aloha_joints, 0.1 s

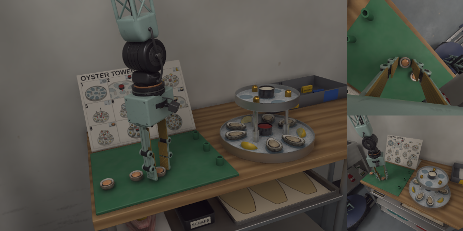R joints -33 47 126 0 7 85, 542 329 40, 0 0 -100, -79 -61 0, 52. Torso joints 222. Base. Camera 400 -397 505, 25 89 -38, 95 -31 -9
[-0.571, 0.822, 2.195, 0.001, 0.127, 1.487, 0.30, 0.222, 0.000, 0.000, 0.000]

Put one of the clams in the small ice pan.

[-0.571, 0.821, 2.196, 0.001, 0.126, 1.487, 0.22, 0.222, 0.000, 0.000, 0.000]
